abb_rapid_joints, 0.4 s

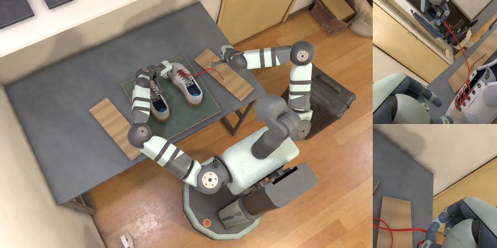R joints 142 20 50 111 70 -2 20, 516 -176 976, 3 0 -100, 87 -48 3, 0, tips 15 34 92, 16 43 92, 6 37 56, -8 35 49. L joints 106 33 68 75 24 -37 -95, 597 63 928, 5 -29 -95, -27 92 -30, 9, tips 13 -24 104, 13 -55 105, 5 -37 63, -8 -34 56. Torso joints 640. Base. Camera -35 455 2260, 26 -23 -94, -52 -85 6
T_ROB_R: MoveAbsJ [142.2,20.1,50.0,111.5,69.9,-1.9,19.8], vmax, fine, tool0;
T_ROB_R: g_MoveTo 0.0;
T_ROB_R: Set_thumb [14.8,33.8,91.7];
T_ROB_R: Set_index [16.4,42.7,91.9];
T_ROB_R: Set_middle [5.5,37.3,56.0];
T_ROB_R: Set_ring [-8.3,35.5,49.4];
T_ROB_L: MoveAbsJ [105.6,32.9,68.2,74.5,23.9,-37.3,-94.9], vmax, fine, tool0;
T_ROB_L: g_MoveTo 9.3;
T_ROB_L: Set_thumb [12.7,-23.8,104.4];
T_ROB_L: Set_index [12.7,-54.8,105.0];
T_ROB_L: Set_middle [5.2,-36.6,62.5];
T_ROB_L: Set_ring [-8.3,-33.5,55.7];
Set_torso [640.2];
Set_base [0.0,0.0,0.0];

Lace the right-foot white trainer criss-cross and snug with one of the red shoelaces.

T_ROB_R: MoveAbsJ [135.8,19.8,47.7,124.9,70.1,10.5,52.7], vmax, fine, tool0;
T_ROB_R: Set_thumb [15.6,38.9,88.6];
T_ROB_R: Set_index [17.0,38.6,89.8];
T_ROB_R: Set_middle [5.5,37.3,55.5];
T_ROB_R: Set_ring [-8.3,35.5,48.8];
T_ROB_L: g_MoveTo 9.4;
T_ROB_L: Set_thumb [12.7,-23.3,104.3];
T_ROB_L: Set_index [12.7,-55.5,105.2];
T_ROB_L: Set_middle [5.1,-37.1,62.1];
T_ROB_L: Set_ring [-8.4,-33.8,55.3];
Set_base [-0.1,0.0,0.0];
